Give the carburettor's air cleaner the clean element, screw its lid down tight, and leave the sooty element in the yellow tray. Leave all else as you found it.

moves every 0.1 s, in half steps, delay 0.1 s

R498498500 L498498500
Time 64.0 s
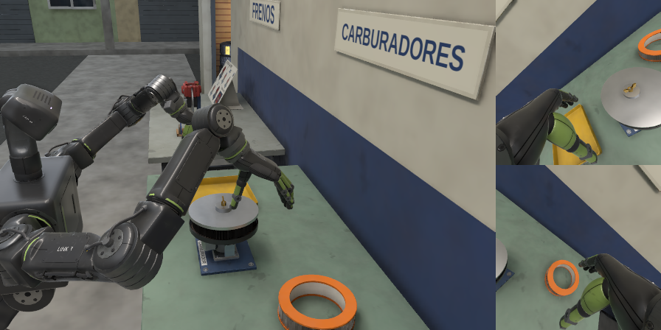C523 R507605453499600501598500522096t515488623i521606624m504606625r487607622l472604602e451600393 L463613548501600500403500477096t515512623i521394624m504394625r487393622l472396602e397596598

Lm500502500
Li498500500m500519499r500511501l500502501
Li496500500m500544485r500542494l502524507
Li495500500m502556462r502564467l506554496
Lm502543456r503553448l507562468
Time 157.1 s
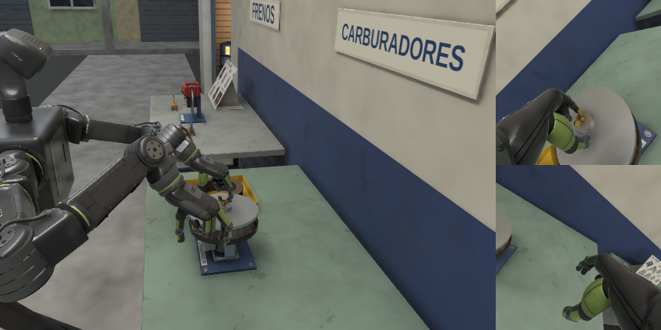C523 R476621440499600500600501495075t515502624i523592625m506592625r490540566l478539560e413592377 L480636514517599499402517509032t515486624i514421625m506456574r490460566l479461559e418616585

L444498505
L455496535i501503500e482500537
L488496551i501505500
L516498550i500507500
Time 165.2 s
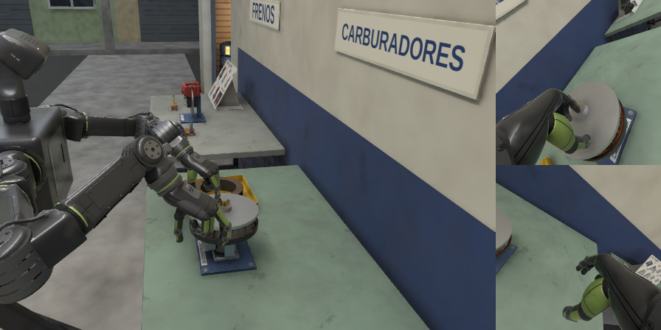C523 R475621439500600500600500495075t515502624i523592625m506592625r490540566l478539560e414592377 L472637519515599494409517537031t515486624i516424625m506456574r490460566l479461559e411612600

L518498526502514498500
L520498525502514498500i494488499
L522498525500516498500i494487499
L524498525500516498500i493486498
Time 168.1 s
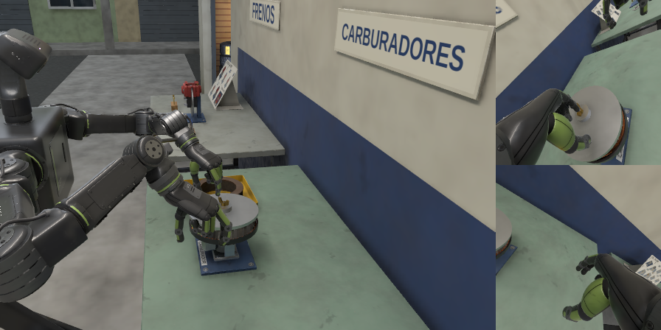C523 R476621440500600500600500495075t515502624i523592625m506592625r490540566l478539560e413592377 L472632520514599491414516549033t515486624i515420625m506456574r490460566l479461559e410609602

L492498489500468500500
L493498491502468500500
L493500491502468498500
L495504493500472498500
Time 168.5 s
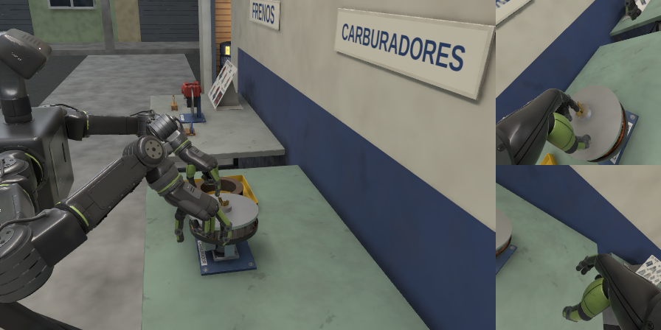C523 R476621439500600500600500495075t515502624i523592625m506592625r490540566l478539560e413592377 L471632518516599495405517527033t515486624i515420625m506456574r490460566l479461559e413609598

L495518495500484500500e508506487
L496528499e501510494
L496520501e498508500
hold
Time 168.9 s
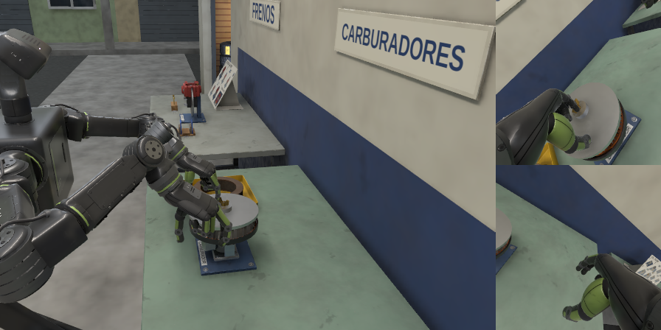C523 R476621439500600500600500495075t515502624i523592625m506592625r490540566l478539560e413592377 L471637517517599497403517517033t515486624i515420625m506456574r490460566l479461559e415611594

hold
hold
L499498504500502500500
L501498508500506498500
L504498512500508498500
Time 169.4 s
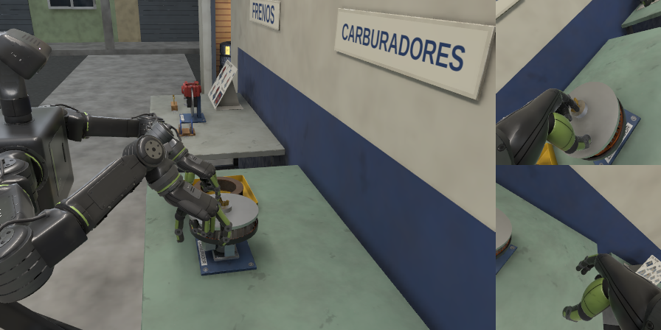C523 R476621439500600500600500495075t515502624i523592625m506592625r490540566l478539560e413592377 L471637517517598496403517518033t515486624i515420625m506456574r490460566l479461559e415611595

L504498512500510500500
L504498512500512500500
L504498514500510500500
L504498516500510500500i499499500
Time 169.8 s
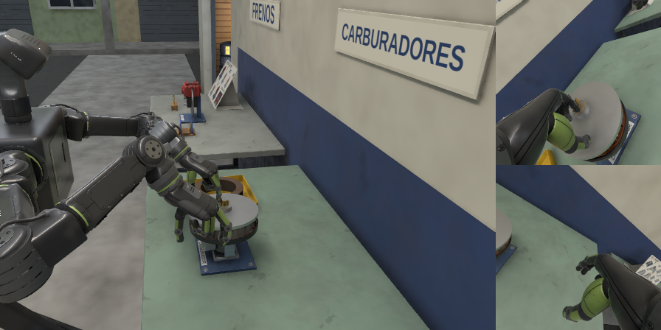C523 R476621439500600500600500495075t515502624i523592625m506592625r490540566l478539560e413592377 L472637519517598495405518527032t515486624i516422625m506456574r490460566l479461559e413611598

L507500517500512500500
L507500519500514500500i498498500
L509500521500516500500i497497500
L511500521500518500500
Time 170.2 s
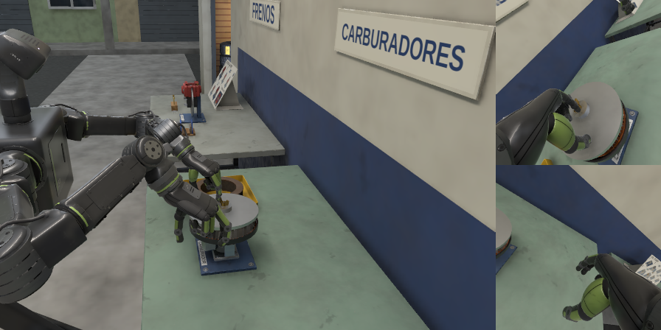C523 R476621439500600500600500495075t515502624i523592625m506592625r490540566l478539560e413592377 L473637520516598493409518538031t515486624i517423625m506456574r490460566l479461559e411611601

L514500522500516500500i496496500
L514500522500516500500i496495500
L516500522500516500500i495494500
L519500521500514500500i495493500
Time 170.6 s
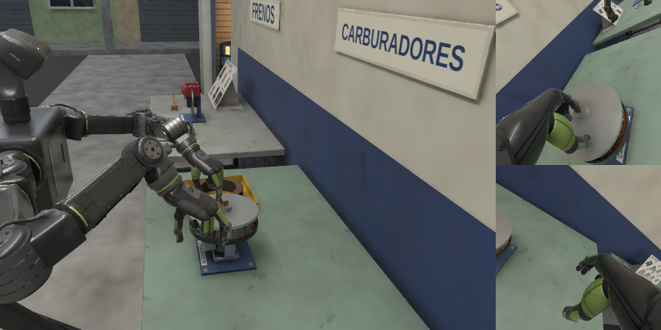C523 R475621439500600500600500495075t515502624i523592625m506592625r490540566l478539560e414592377 L474637521515598490417518552031t515486624i517424625m506456574r490460566l479461559e408611604

L521500521502514498500
L521502521502514498500i494490500
L523502521500514500500i493489500
L525502518500512500500i493488499
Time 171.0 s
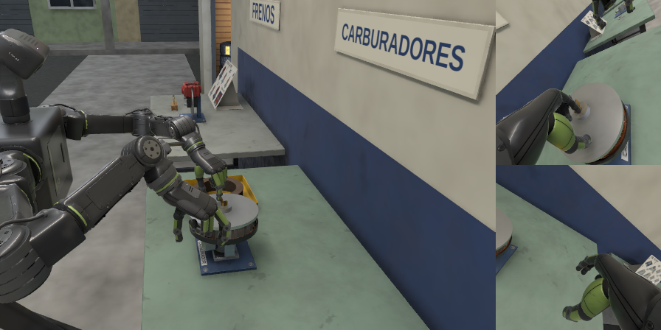C523 R475620439500600500600500495075t515502624i523592625m506592625r490540566l478539560e414592377 L475637523514598488425518564030t515486624i517426625m506456574r490460566l479461559e407610605

L526502514502512500500i493487499
L526502512502510500500i492485499
L526502510502510500500i492484499e509492493
L528502508500510500500i492482499e509490493
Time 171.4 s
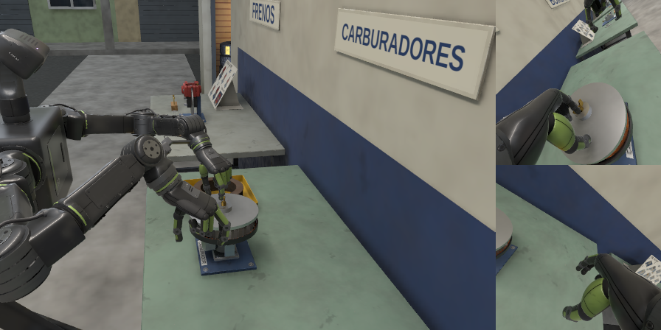C523 R475620440500600500600500495075t515502624i523592625m506592625r490540566l478539560e413592377 L477637524511598486434518573029t515486624i516428625m506456574r490460566l479461559e408610604

L527502506500504500500i492480499e509496491
L527502504i492478499
L526502500i492475499
L528502498i492473499
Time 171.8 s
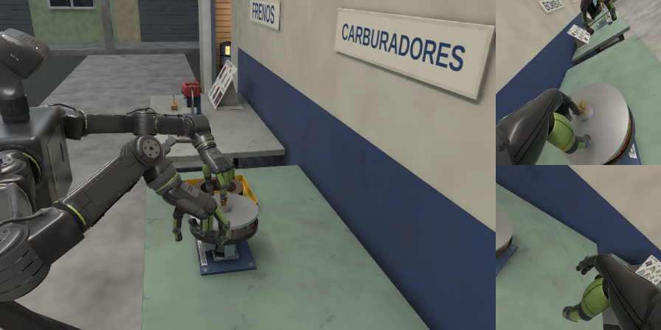C523 R475620440500600500600500495075t515502624i523592625m506592625r490540566l478539560e413592377 L479637523510598486438518577028t515486624i515430624m506456574r490460566l479461559e410609602

L528502496i492470498
L525500492i492467498
L502502502500500500500i492464497
Li492461497
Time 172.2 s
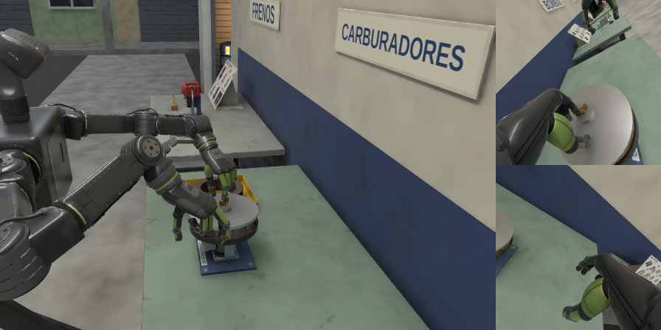C523 R475620440500600500600500495075t515502624i523592625m506592625r490540566l478539560e413592377 L480637523510598486438517576027t515486624i515432624m506456574r490460566l479461559e411609601

Li494463495
Li494464495
Li495464495
Li496464495
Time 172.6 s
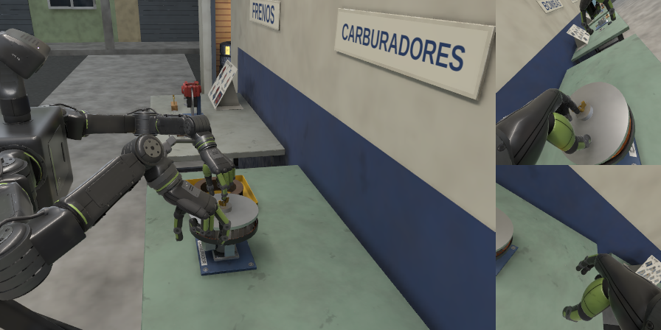C523 R475620440500600500600500495075t515502624i523592625m506592625r490540566l478539560e413592377 L479637524510599486438517577030t515486624i514426625m506456574r490460566l479461559e410609602

L509498495t500509500i497454490
L505496495t500510500
L501490496i498456490
L499480494
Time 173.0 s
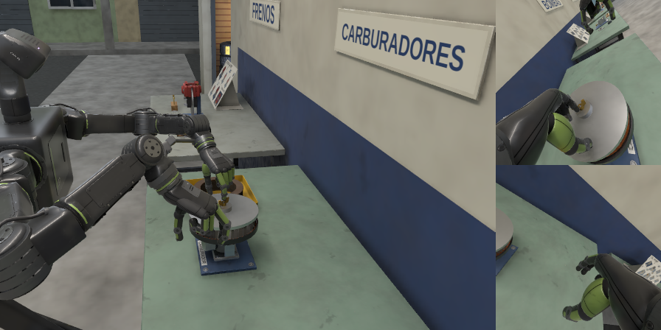C523 R475620440500600500600500495075t515502624i523592625m506592625r490540566l478539560e413592377 L478637525510599487438517577041t515494624i515420625m506456574r490460566l479461559e409609603

L500464490t500501500
L502444488
L491436493500500498500i499467491
L467442507503500504500i502514505
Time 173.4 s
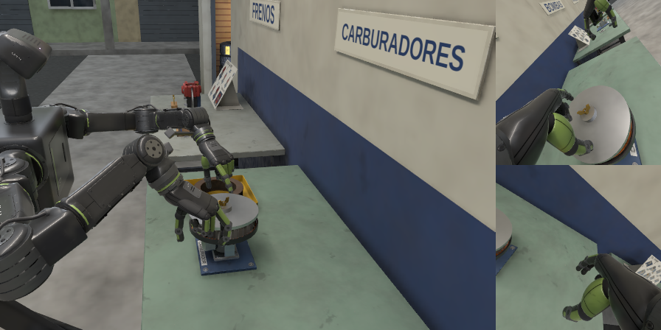C523 R476621439500600500600500495075t515502624i523592625m506592625r490540566l478539560e413592377 L478630524510599486438517577061t515496624i513383617m506456574r490460566l479461559e409607604

L445444523505500503500i502527509
L428458531507500505500i502527508
L422470532509500507500
L426472530509500507500e468472531
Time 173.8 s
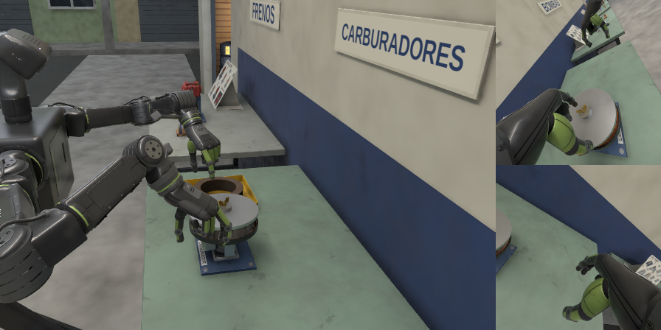C523 R476621440500600500600500495075t515502624i523592625m506592625r490540566l478539560e413592377 L465620529507599491437512577049t515496624i515407625m506456574r490460566l479461559e405601609

L437478524507500505500i500502500e468476529
L452484518505500505500
L470488513
L485494506
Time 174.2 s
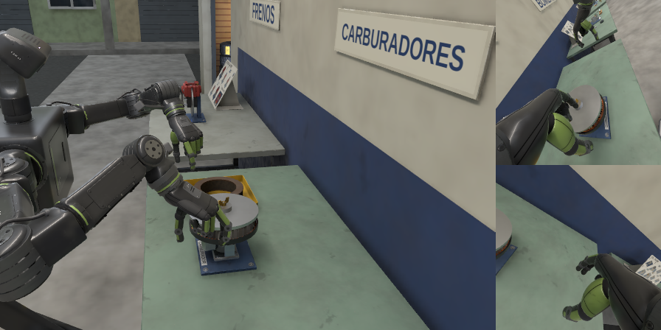C523 R476621440500600500600500495075t515502624i523592625m506592625r490540566l478539560e413591377 L453616534504600496437506577047t515496624i515411625m506456574r490460566l479461559e399596615

hold
hold
hold
hold
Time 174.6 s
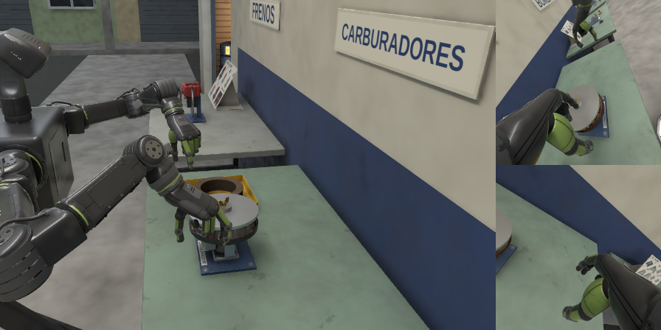C523 R476621440500600500600500495075t515502624i523592625m506592625r490540566l478539560e413591377 L452616535503600496437506577047t515496624i515411625m506456574r490460566l479461559e398595616

hold
hold
hold
hold
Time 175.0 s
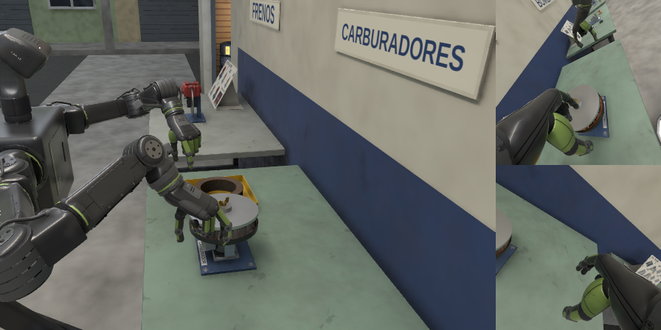C523 R476621440500600500600500495075t515502624i523592625m506592625r490540566l478539560e413591377 L452616535503600496437505577047t515496624i515411625m506456574r490460566l479461559e398595616

done
